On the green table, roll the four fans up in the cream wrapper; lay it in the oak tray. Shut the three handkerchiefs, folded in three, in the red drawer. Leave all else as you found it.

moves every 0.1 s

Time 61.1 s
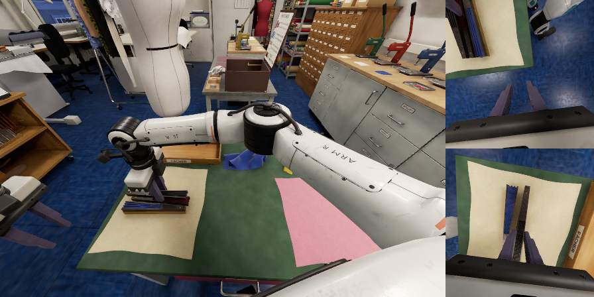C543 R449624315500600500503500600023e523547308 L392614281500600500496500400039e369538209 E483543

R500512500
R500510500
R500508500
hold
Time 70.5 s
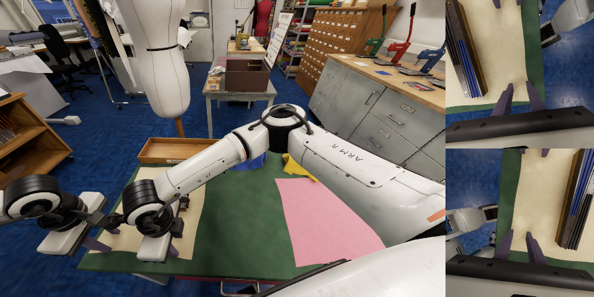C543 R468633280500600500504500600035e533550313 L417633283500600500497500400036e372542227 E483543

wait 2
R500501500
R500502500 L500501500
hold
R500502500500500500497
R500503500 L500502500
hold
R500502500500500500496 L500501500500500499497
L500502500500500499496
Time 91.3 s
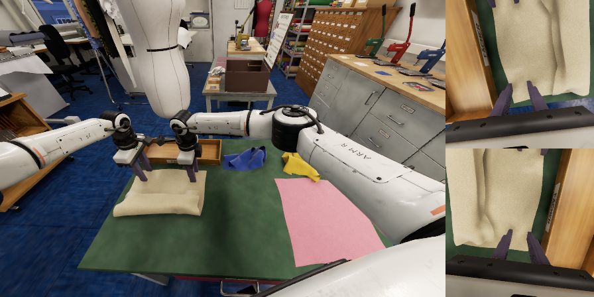C543 R472634343500600501503499600040e540552315 L421634344500600500496500400040e408549272 E483543

hold
R500504501500500500503 L500503500500500500503
hold
R500503501499500500490 L500503500500500500490
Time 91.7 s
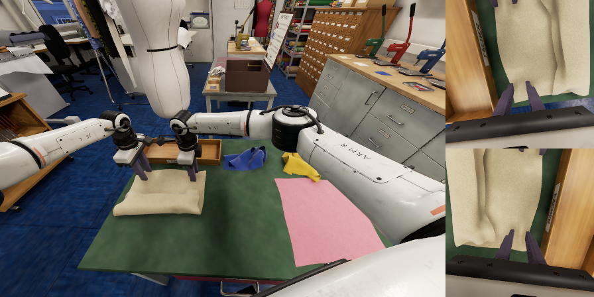C543 R472634344500600501503499600031e540552316 L421634345500600500496500400033e408549272 E483543

L500503500499500500490
L500503500499500500490
hold
R500504499500500499500
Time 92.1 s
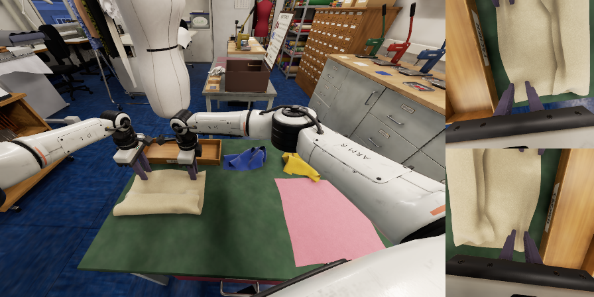C543 R471634344500600500503500600022e540552315 L421634344500600500496500400030e409549272 E483543

L499503499500500500496
hold
hold
hold
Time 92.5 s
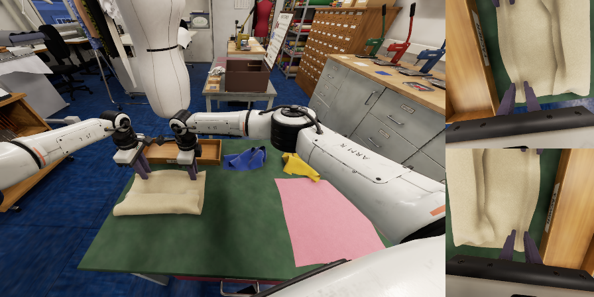C543 R471634344500600501503499600022e539552315 L421634345500600500496500400021e408549272 E483543

hold
R500503499499500500490 L500503500499500500490
R500504499499500500490 L500503500499500500490
R501504499500500500490 L500503499500500500497
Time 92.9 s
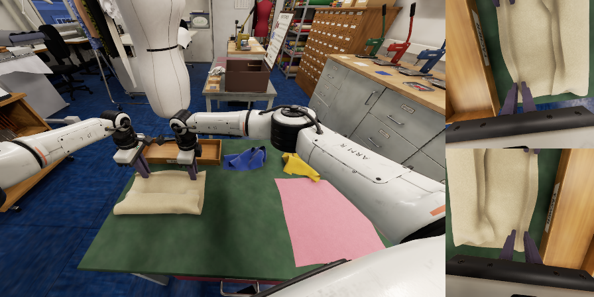C543 R471634344500600500503500600016e539552315 L421634345500600500496500400011e409549272 E483543

R501504499500500500492
hold
L499502499
R501504499499500500495
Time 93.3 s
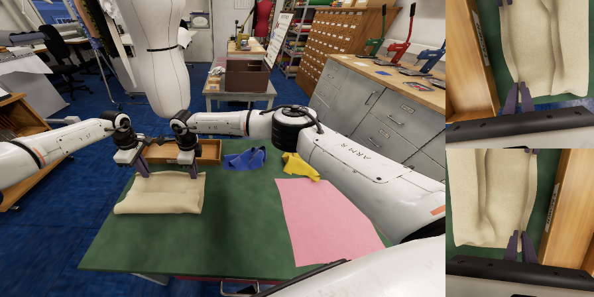C543 R471634344500600501503499600008e540552315 L421634345500600501496501400008e408549272 E483543

hold
R500504499499500499495 L500502499499500500495
hold
R501504499500500500500
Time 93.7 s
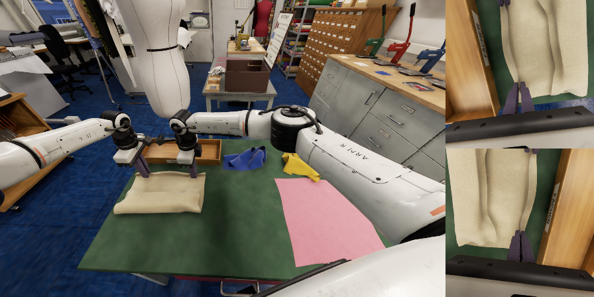C543 R471634344500600500503500600002e539552315 L421634345500600500496500400008e408549272 E483543

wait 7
L499501500
hold
L500502500
hold
hold
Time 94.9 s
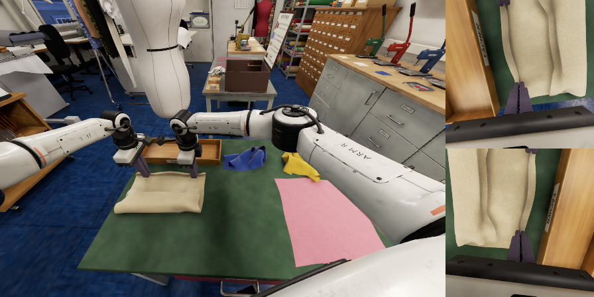C543 R472634344500600501503499600002e540552315 L421634344500600500496500400002e409549272 E483543

R500498497 L500496498
R500492496 L500489496501500500500
R500485495 L499483495
R500481494501500499500 L500481494501500500500
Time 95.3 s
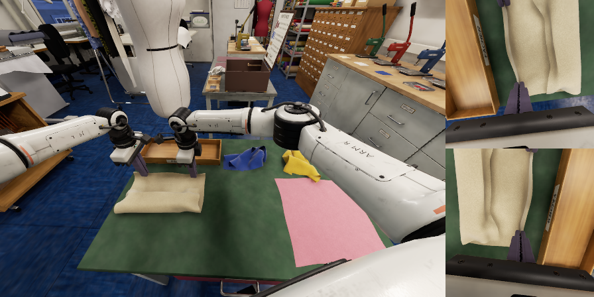C543 R472630342500600501503499600002e541550316 L421630343500600501496501400002e405546270 E483543

R500481494 L501481493501500500500
R500481492 L500482492501500500500
R500481490501500500500 L499482490501500500500
R500482488 L500481488501500500500
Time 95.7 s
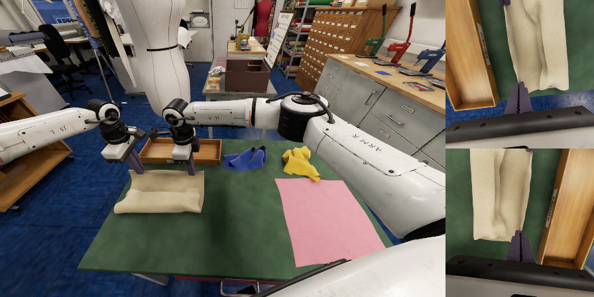C543 R472622338501600503503497600002e543545316 L421621339499600503496503400002e399541266 E483543

R499482487501500500500 L500482486501500499500
R499483486502500500500 L500484485501500499500
R499486484502500500500 L499486484501500500500
R499489482502500500500 L499488482502500500500
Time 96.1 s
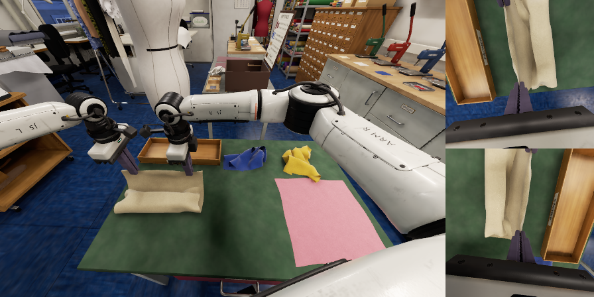C543 R471615333500600505503495600002e545541317 L421615334500600506496506400002e392537260 E483543

R499490481502500499500 L499490480
R499491479502500499500 L500492479502500499500
R499493477502500500500 L500493478502500499500
R499494477502500500500 L500494477502500500500
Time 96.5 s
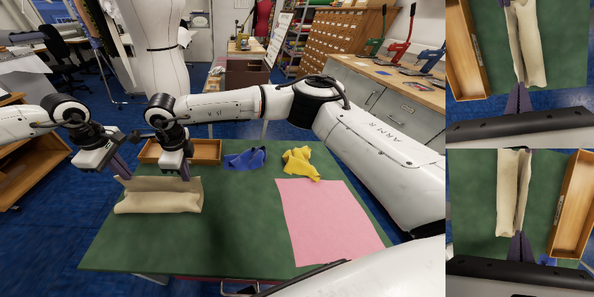C543 R471611323501600509503491600002e545537317 L420610324500599510496510401002e385534251 E483543

R499496478502500500500 L499497477502500500500
R499499478503500500500 L499500478503500500500
R499503478504500499500 L499503479504500499500
R499505479505500499500 L499505479505500499500
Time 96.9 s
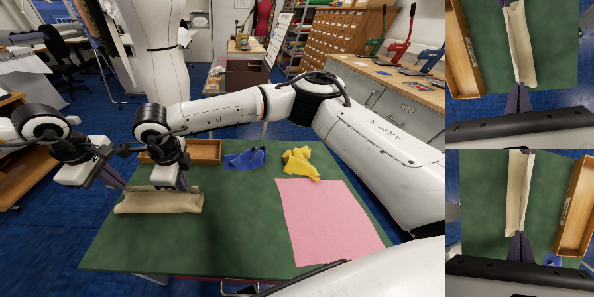C543 R470610313501599514503486599002e543536316 L420610314500599516496516401002e378534241 E483543

R499507480506500500500 L499508479505500500500
R499509482506500500500 L500509481505500500500
R499510485506500499500 L500510485505500499500
R499511487505500499500 L499511488506500499500
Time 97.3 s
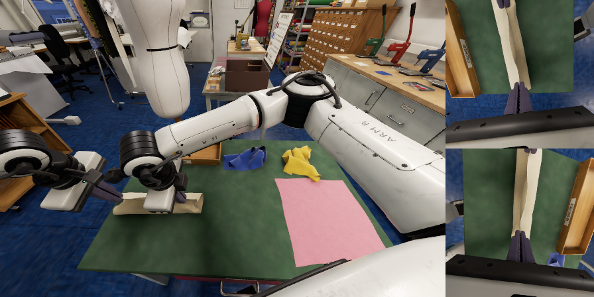C543 R470614305502597524503476597002e538536315 L420613306500597524497524403002e374537231 E483543

R500514489506499500500 L499514490506500500500
R500516491507499500500 L500516491506500500500
R500518493506500500500 L500518492506500500500e496506486
R499518494506500500500 L500518494506500499500
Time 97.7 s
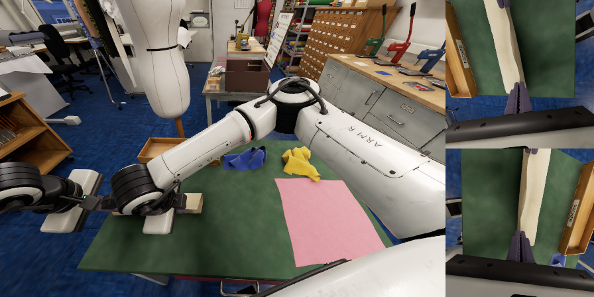C543 R470620301502594533503467594002e533538313 L419620302500594533497533406002e371540224 E483543

R500515494505500500500 L500514495505500499500
R500511496504500500500 L500511496504500500500
R500506498 L500506498
L500502499501500500500
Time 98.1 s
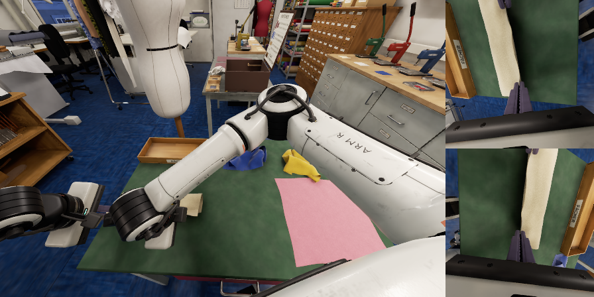C543 R470625299502592538503461592002e529540312 L419625300501592539497539408002e371542220 E483543

hold
hold
hold
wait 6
R500502498 L500502498
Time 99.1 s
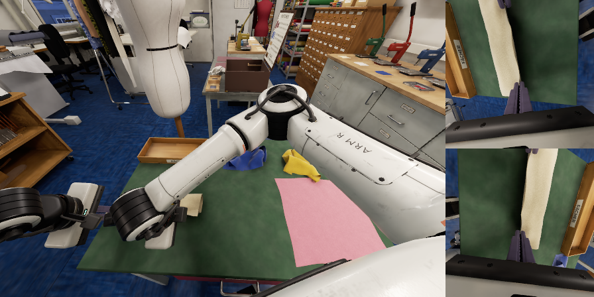C543 R470625299502592538503462592002e530540312 L419625300501592539497539408002e370542219 E483543

R500504497 L500504497
R500504496 L500505496
R500503496 L500504496
R500502498
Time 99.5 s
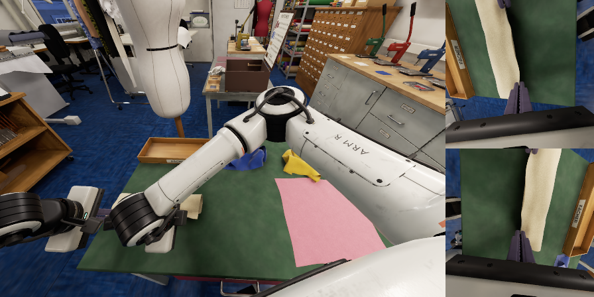C543 R470627298502592538503462592002e529541312 L419626299501592539497539408002e370543219 E483543

hold
hold
hold
hold
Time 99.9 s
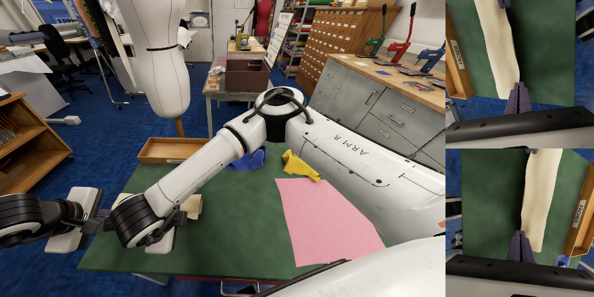C543 R470627298502592538503462592002e529541312 L419627298501592539497539408002e370543218 E483543

R500501500500500500510 L500501500500500500510
R500501500500500500505 L500501500500500500505
R500500500500500500508 L500500500500500500508
L500500501500500500497
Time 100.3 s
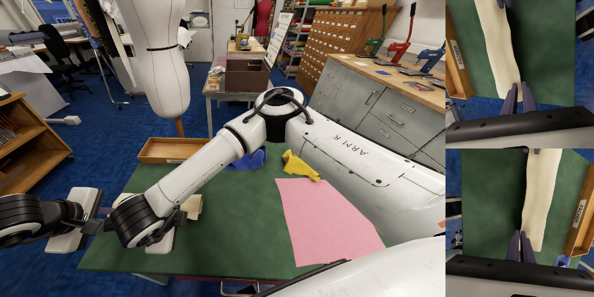C543 R470627298502592538503462592005e529541312 L419627298501592539497539408012e370543218 E483543

hold
L500500500
hold
hold
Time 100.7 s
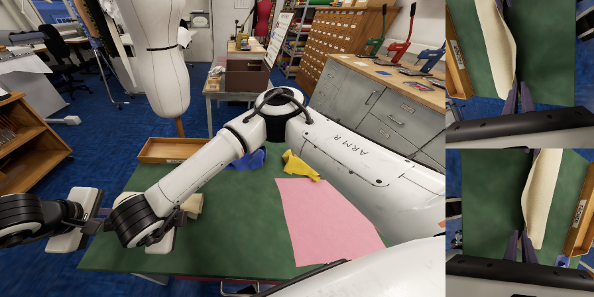C543 R470627298502592538503462592010e529541312 L419627299501592539497539408008e370543218 E483543

R500500500500500500505 L500500500500500500507
hold
hold
hold
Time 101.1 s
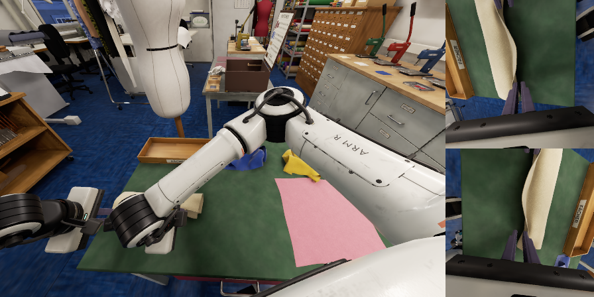C543 R470627298502592538503462592015e529541312 L419627298501592539497539408011e370543218 E483543

hold
hold
R499500499500500500503 L500500499500500500503
R499500497499500500500 L500500497499500500500
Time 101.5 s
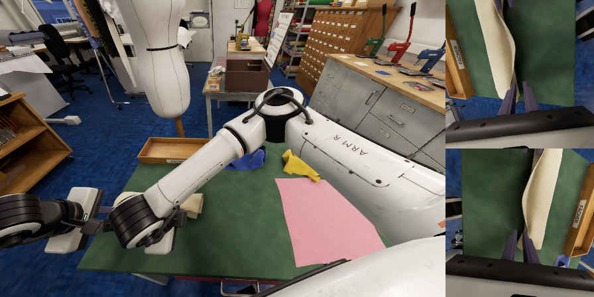C543 R470627298502592538503462592015e528541311 L419627298501592539497539408018e370543218 E483543

R500500494499500500506 L499500495498500500503
R500500491498500500500 L499499492497501500500
R500499488497500500504 L499499489496501500504
R500498490496500500500 L499499489496500500500
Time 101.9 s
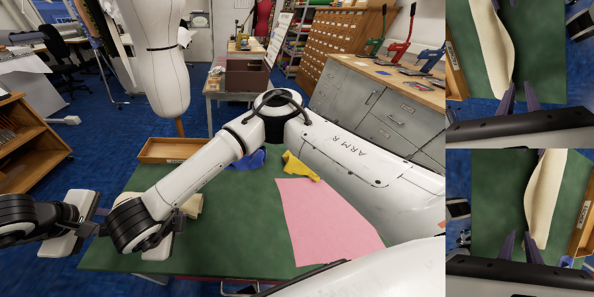C543 R470627293502594535503465594025e528542311 L419626294501594534496534406025e370543217 E483543

R502497494495500500508 L500497492495500500508
R507493497493500500500 L500495494493500500500
R512488498492500501511 L500492496492500501511
R518484499491500501500 L499488496490500501500
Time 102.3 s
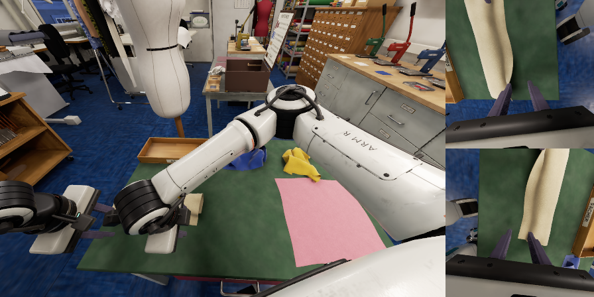C543 R473623292501597526503474596044e534541314 L419624292501597526496526403044e370541219 E483543

R522481498489500500510 L499486496489500501510
R523480498489500500500 L500486496489500501500e504488516
R522481499490500500506 L500486497490500500506e506488517
R518485499492500500500 L500489498492500500500
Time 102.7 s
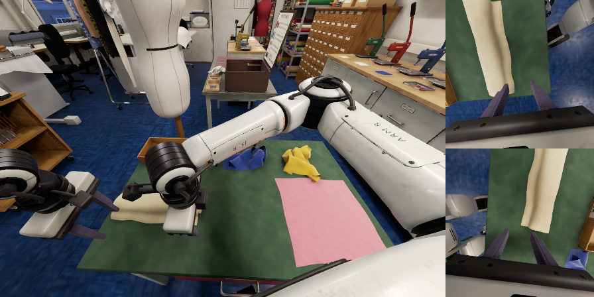C543 R483614291500600509503491600060e549538318 L419617290500600509496509400060e372536226 E483543

R513489499494500500500 L500492499495500500500
L500496499497500500500
R502499500
hold
R500500500
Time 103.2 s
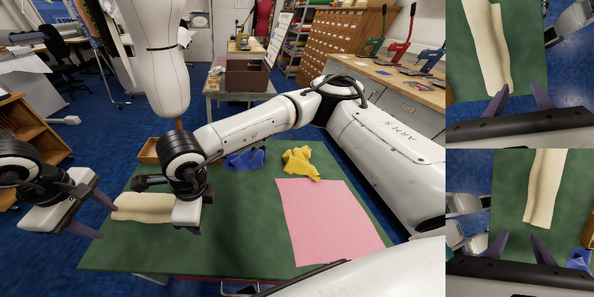C543 R486612291500600505503495600060e554538318 L419616290500600505496505400060e373535228 E483543

B500500498
B500500488
B500500472
R501500501 L501500501 B500500455
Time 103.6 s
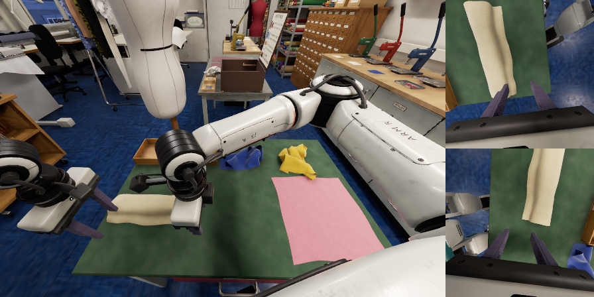C543 R486612291500600505503495600060e554538318 L419616290501600505496505400060e373535228 E483543

R501500501500501500500 B500500443
R501500500 B500500437
B500500437
B500500441
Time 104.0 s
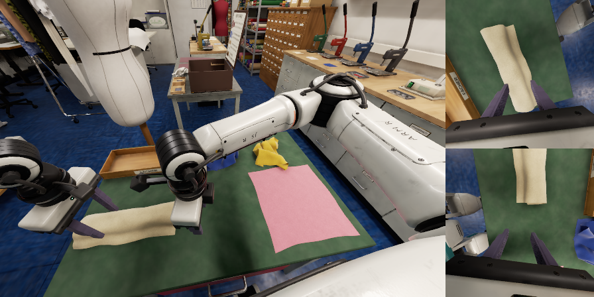C543 R486612291500600505504495600060e554538318 L419616290500600505496505400060e373535228 E483543

B500500450
B500500465
B500500482
L499500500
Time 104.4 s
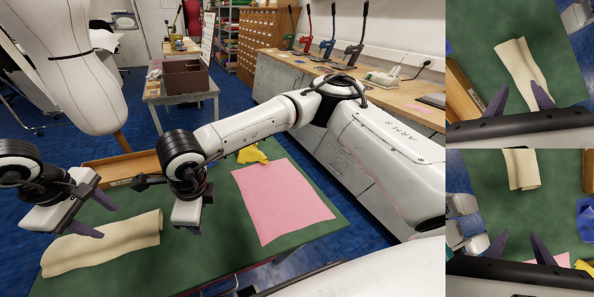C543 R486612291500600505504495600060e554538318 L419616290500600504496504400060e373535228 E483543

R499500500 L499500499
R499500500
L500500500
hold
hold
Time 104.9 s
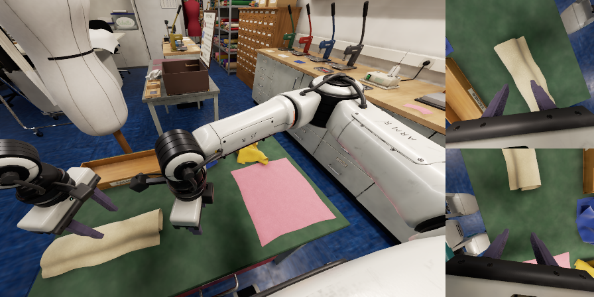C543 R486612291500600505504495600060e554538318 L419616290500600505496505400060e373535228 E483543

R501500501500499500497 L500500500500499500506
R504497507499496500497 L499501499499496500500
R508494515499493500500 L498503497499493500516
R512492521499490500500 L497504496499490500500
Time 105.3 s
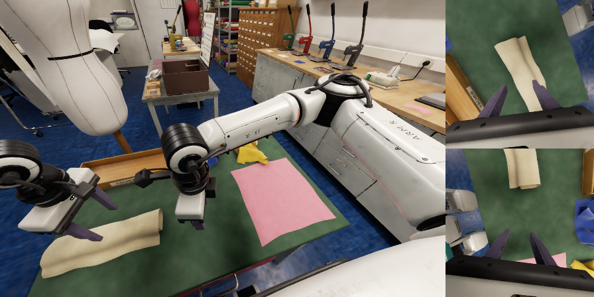C543 R488611294500600505498495600057e558537319 L418616289500600504502504400076e373536228 E483543

R514491524498488499496 L497504495498488500510
R515491527498488499500 L497504494498487499500
R515490528498488500500 L497505495498487499507
R516490528498489500500 L497506496498489500500
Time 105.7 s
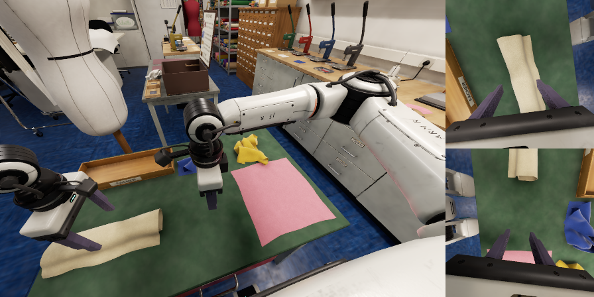C543 R494606306500600501479499598053e568536318 L417618287501600501521501402093e372537227 E483543

R517491528499491500496 L497506496499492501500
R517492527499495499500 L498507497499495500500
R517493526500498499500 L499509498
R518494526 L499513499500499500500
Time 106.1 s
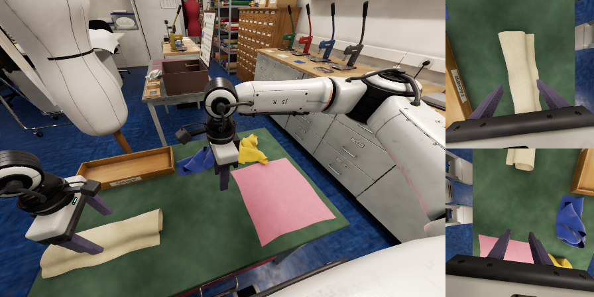C543 R502603318500600500471500596049e577536317 L416621286500600500529500404093e372538226 E483543

R520494526500500500496 L499516499
R520494525 L500517499
R518495523 L500518500
R515496519 L499515500
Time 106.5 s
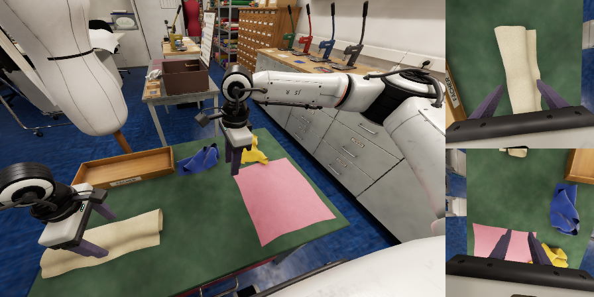C543 R510600329500600499470501596045e584535315 L416629285500600500530500404093e372541227 E483543

R512497515 L499512499
R507499508 L500506500
hold
L500500500
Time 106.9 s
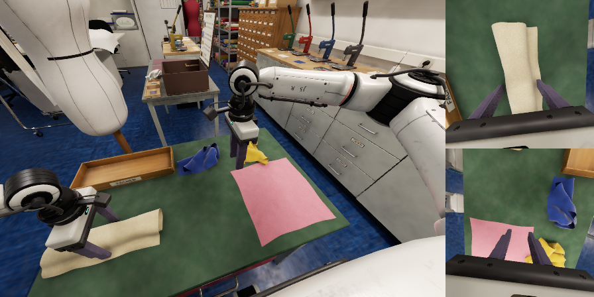C543 R513599333500600499471500596045e586535315 L416632285500600500529500404093e372542228 E483543

hold
hold
hold
L500500500500500500493
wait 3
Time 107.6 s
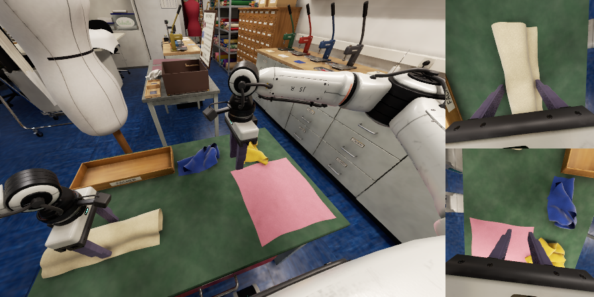C543 R513600333500600500471500596045e586535315 L416632285500600500529500404086e372542228 E483543

hold
hold
L500500500500500500488
hold
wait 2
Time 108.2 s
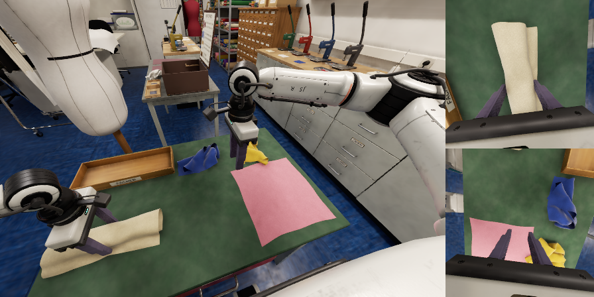C543 R513599333500600500471500596045e586535315 L416632285500600500529500404074e372542228 E483543

L500500500500500500486
hold
hold
hold
